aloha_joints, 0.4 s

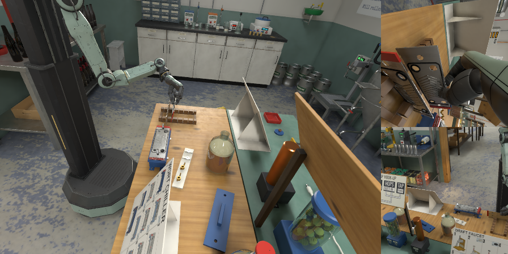R joints -46 7 96 -55 -87 8, 532 188 117, 17 -73 -66, 97 26 -3, 0, tips 19 49 147, 22 64 149, 8 53 83, -13 48 74. Torso joints 728. Base. Camera 870 -845 757, -16 78 -61, 96 27 9
[-0.809, 0.131, 1.676, -0.956, -1.516, 0.142, 0.00, 0.019, 0.049, 0.147, 0.022, 0.064, 0.149, 0.008, 0.053, 0.083, -0.013, 0.048, 0.074, 0.728, 0.000, 0.000, 0.000]

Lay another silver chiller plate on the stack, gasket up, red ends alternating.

[-0.616, 0.261, 1.716, -0.831, -1.674, -0.262, 0.00, 0.024, 0.077, 0.134, 0.028, 0.035, 0.135, 0.008, 0.053, 0.078, -0.013, 0.049, 0.070, 0.728, 0.000, 0.000, 0.000]
